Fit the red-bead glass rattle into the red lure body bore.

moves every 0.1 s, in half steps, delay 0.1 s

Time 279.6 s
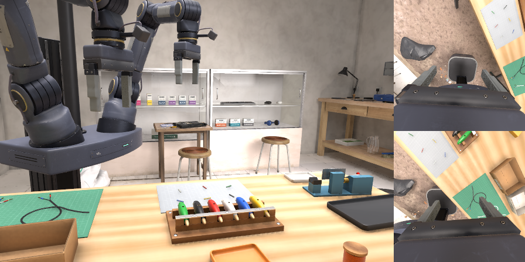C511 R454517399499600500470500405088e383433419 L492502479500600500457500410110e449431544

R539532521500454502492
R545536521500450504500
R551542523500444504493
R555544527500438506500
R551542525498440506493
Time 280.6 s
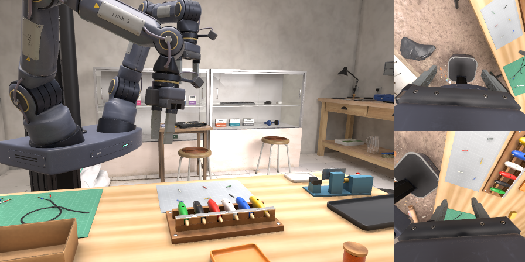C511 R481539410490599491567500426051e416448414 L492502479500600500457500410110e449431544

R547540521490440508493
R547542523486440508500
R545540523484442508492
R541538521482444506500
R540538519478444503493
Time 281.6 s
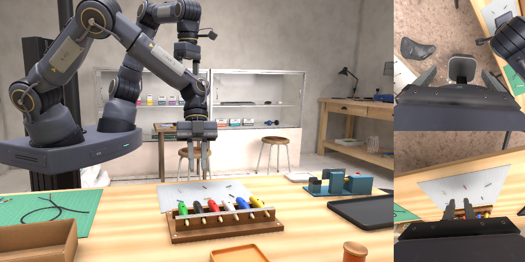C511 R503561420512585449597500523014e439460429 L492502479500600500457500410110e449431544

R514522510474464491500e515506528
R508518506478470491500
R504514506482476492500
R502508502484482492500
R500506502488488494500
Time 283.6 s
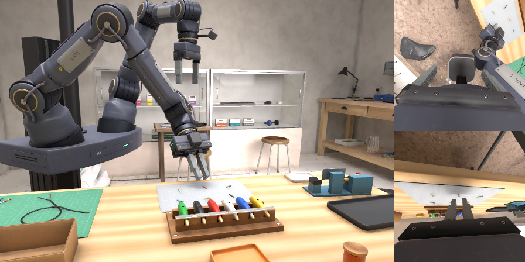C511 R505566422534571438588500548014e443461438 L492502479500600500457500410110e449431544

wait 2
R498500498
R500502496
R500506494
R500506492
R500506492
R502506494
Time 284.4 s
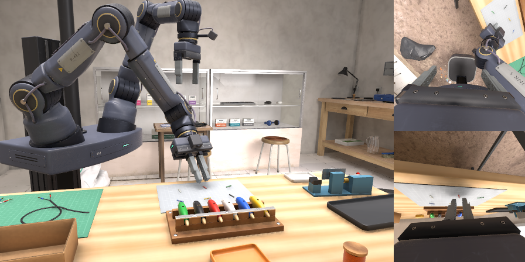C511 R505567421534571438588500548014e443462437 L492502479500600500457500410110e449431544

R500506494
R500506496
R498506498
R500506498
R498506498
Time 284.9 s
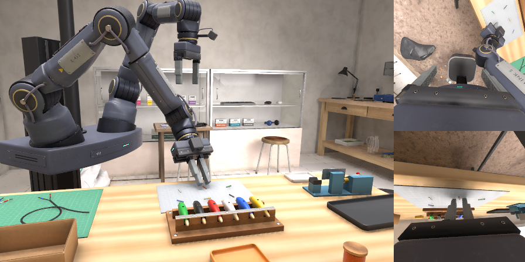C511 R506569420534571438588500548014e444464437 L492502479500600500457500410110e449431544

R498504500
R498504500
hold
hold
R498500500500498500497
R498498500500500500500
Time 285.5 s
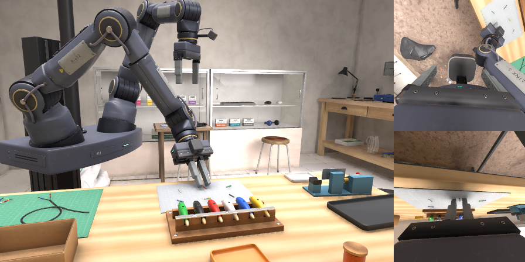C511 R506570419534571438587500549014e445464437 L492502479500600500457500410110e449431544

hold
hold
R498498500500500500497
hold
R500498500500500500497
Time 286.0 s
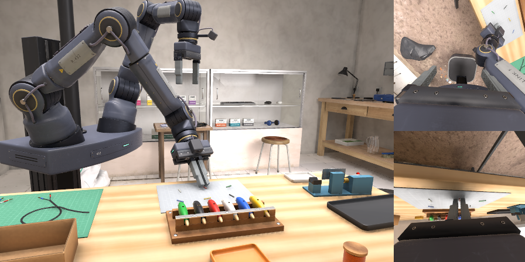C511 R506570419534571438588500548006e445464437 L492502479500600500457500410110e449431544

hold
hold
hold
hold
R498500500500500500507
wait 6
R498494500504506502500
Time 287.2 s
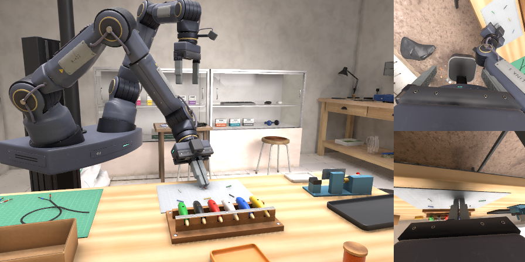C511 R506570419534571438588500548003e445464437 L492502479500600500457500410110e449431544

R498486500508512504500
R500478496514520504500
R500474494520524506500
R500470488526530509500
R502466482530536509500
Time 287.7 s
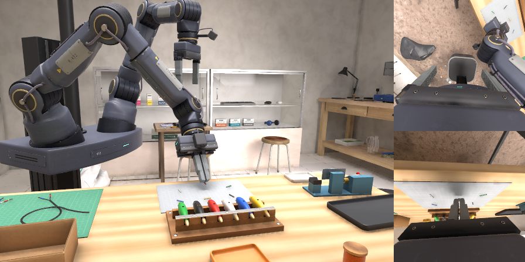C511 R506565418518581444595500531003e442463431 L492502479500600500457500410110e449431544

R503468474534542509500
R503468466538544507500
R501470460538544503500
R501472454538546499500
R501476450538546495500
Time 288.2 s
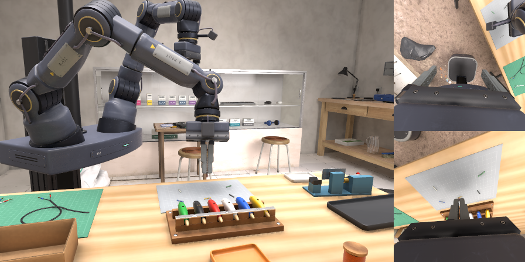C511 R507556407497597475599500487003e438466418 L492502479500600500457500410110e449431544

R503480446538546493500
R501484444538546489500
R501488444536546487500
R501490446534544483500
R499494446532546481500
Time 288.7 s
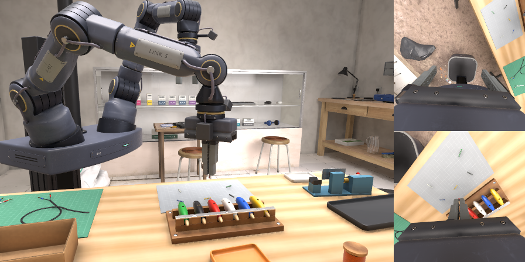C511 R508553394503600505588500452003e432472403 L492502479500600500457500410110e449431544

R499496446531546477500
R499498450531544475500
R499502454529544473500
R499504458525546471500
R499506466521544471500
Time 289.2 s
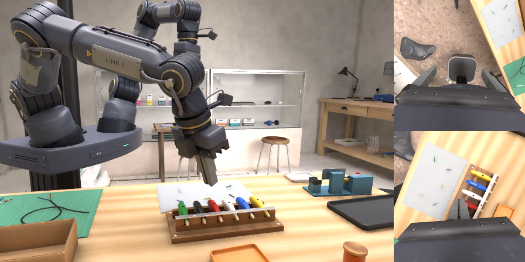C511 R508553381532592524560500420003e418475390 L492502479500600500457500410110e449431544

R497508470519542470500
R497508478515538470500
R496510484513534474500
R498508494509528478500
R498506496506522482500
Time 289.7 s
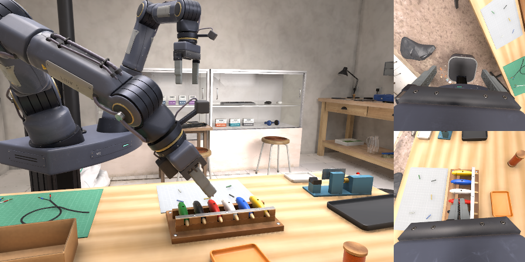C511 R508556375560577520531500405003e405476383 L492502479500600500457500410110e449431544

R498504500504516486500
R498504500502512490500
R498502502500508492500
R498500502500504494500
R498500502
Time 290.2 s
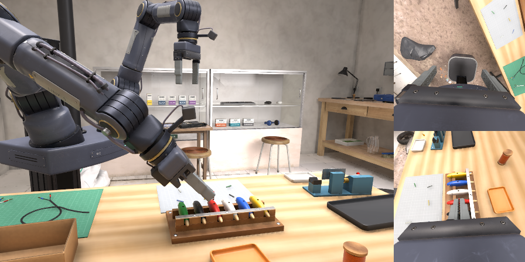C511 R508557375569571515521500402003e401477381 L492502479500600500457500410110e449431544

hold
hold
hold
R500498502500502500500
hold
hold
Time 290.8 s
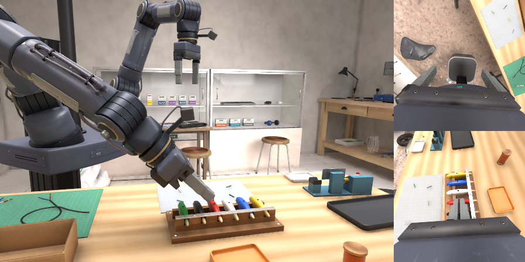C511 R508558375569571514520500402003e401477381 L492502479500600500457500410110e449431544

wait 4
R500498504
hold
hold
hold
R500500502
R500504504
R502506504
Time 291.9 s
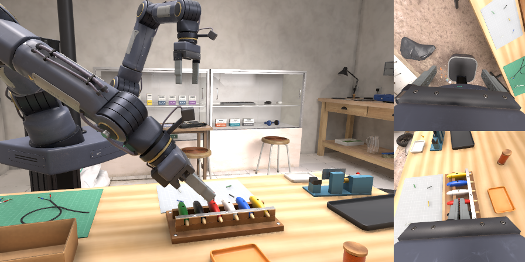C511 R508558375569571514520500402003e401477381 L492502479500600500457500410110e449431544

R500506504
R500504502
R498502502
R498502502
R498502502
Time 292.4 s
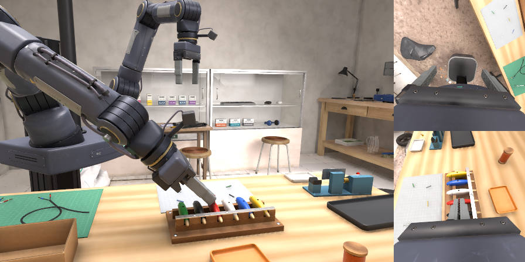C511 R508560375569571514520500402003e401478381 L492502479500600500457500410110e449431544

R498504502
R498504502
R500506502
R500506502
R500506502
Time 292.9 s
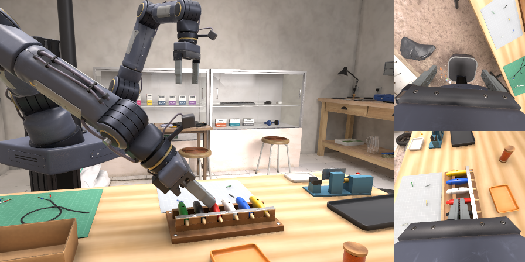C511 R508561375569571514520500402003e402479380 L492502479500600500457500410110e449431544

hold
R498500502
hold
hold
hold
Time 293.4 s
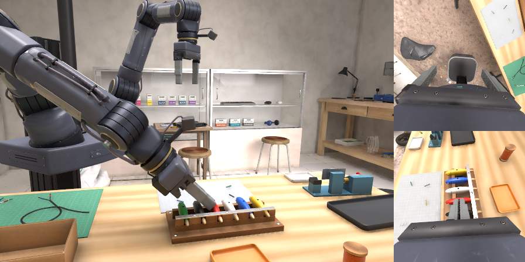C511 R508562375569571514520500402003e402480380 L492502479500600500457500410110e449431544

hold
hold
hold
R500498502500500500511
hold
hold
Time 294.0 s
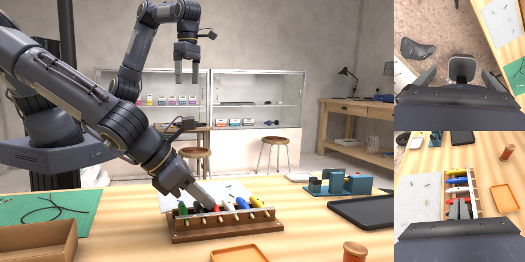C511 R508562375569571514520500402004e402480380 L492502479500600500457500410110e449431544

hold
R498494502
R494480502
R488460500500500500540
R474432497500500500540
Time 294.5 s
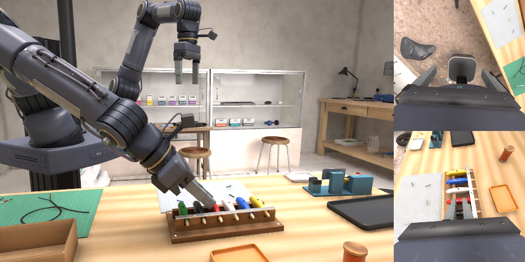C511 R507557375569571515520500402035e400477381 L492502479500600500457500410110e449431544

R462412495500498500540
R456408493500498500540
R460424493500500500540
R478456497500500500538
hold
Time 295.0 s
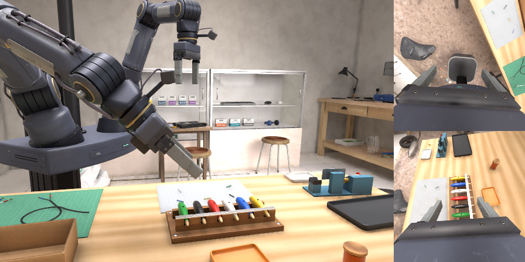C511 R498540373569571515521500402107e390464385 L491502479500600500457500410110e449431544

R500498502
hold
R498498502
hold
hold
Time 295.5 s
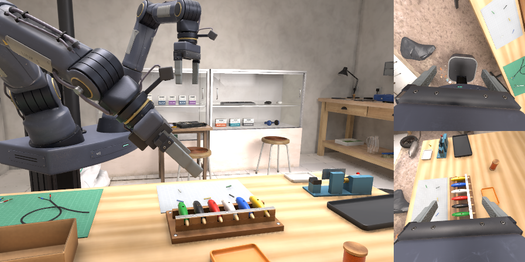C511 R498540373569571515521500402109e390464385 L492502479500600500457500410110e449431544

hold
hold
hold
hold
hold
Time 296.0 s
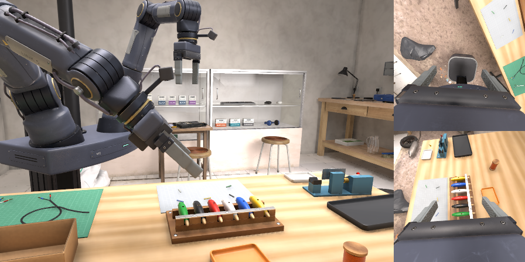C511 R498540373569571515521500402109e390464385 L492502479500600500457500410110e449431544

done
